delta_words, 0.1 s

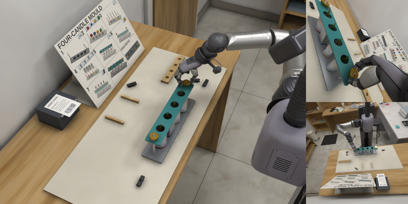R 127 940 1004, 1 100 0, -100 1 1, 23, tips 11 22 104, 20 57 105, 5 57 105, -8 34 51. Base. Camera 1063, 0 72 69, 100 0 0

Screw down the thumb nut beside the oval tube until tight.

R left 1 near 1 cw 33 close 15t504517495i499493498m500492497r500500498 B500500500
